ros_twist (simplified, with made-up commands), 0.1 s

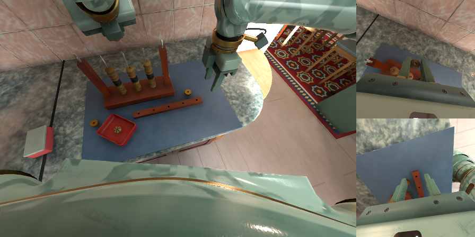R 439 -87 123, -1 1 -100, -95 -32 1, 46. L 486 203 238, 60 33 -73, 49 -87 1, 25. Base. Camera 146 4 427, 44 3 -90, 7 -100 0

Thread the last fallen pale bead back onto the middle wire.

right_twist: {linear: {x: 0.000, y: 0.000, z: 0.000}, angular: {x: 0.00, y: 0.00, z: 0.00}}
right_gripper: {position: 0.046}
left_twist: {linear: {x: -0.076, y: -0.040, z: -0.012}, angular: {x: 0.01, y: -0.01, z: 0.23}}
left_gripper: {position: 0.020}
cmd_vel: {linear: {x: 0.000, y: 0.000}, angular: {z: 0.00}}
